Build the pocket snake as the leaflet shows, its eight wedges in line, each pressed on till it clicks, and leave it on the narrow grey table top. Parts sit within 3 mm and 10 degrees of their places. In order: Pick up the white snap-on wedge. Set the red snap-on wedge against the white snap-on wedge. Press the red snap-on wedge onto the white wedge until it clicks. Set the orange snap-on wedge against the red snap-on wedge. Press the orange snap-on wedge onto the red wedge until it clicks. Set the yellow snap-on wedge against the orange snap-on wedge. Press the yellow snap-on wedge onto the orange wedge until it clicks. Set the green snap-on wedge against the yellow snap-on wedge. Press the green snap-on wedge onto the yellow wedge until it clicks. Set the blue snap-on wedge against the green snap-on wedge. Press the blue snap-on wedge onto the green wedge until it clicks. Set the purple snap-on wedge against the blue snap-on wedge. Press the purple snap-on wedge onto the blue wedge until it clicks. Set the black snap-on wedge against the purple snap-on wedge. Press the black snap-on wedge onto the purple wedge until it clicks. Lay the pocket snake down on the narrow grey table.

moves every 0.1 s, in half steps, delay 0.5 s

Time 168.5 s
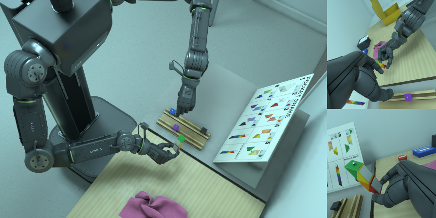C562 R526796366574553541553492416010t512523604i513554605m505538553r491536547l482535543e407771350 L527772401487599492503508600025t513487604i513436605m505463562r492466555l482467550e539716500

L499580523496422521500
L498578509496436517500
L498576502496452511500
L498562502499470506500
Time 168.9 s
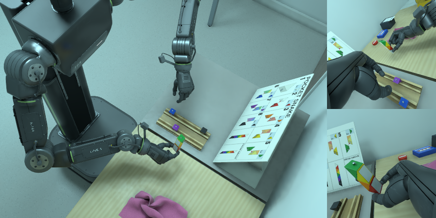C562 R526796366574553541553492416010t512523604i513554605m505538553r491536547l482535543e408771349 L526781416479596480452507587016t513481604i513442605m505464562r492466555l482467550e532723517

L498544500500484502500
L496524501
L498510500500498500500
L498502500
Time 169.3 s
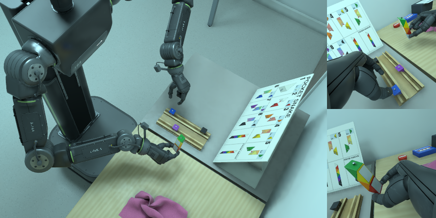C562 R526796366574553541553492416010t512523604i513554605m505538553r491536547l482535543e408771350 L526795418478592469421501561020t512483605i513438605m505463562r492466556l482467550e528734518

hold
hold
hold
hold
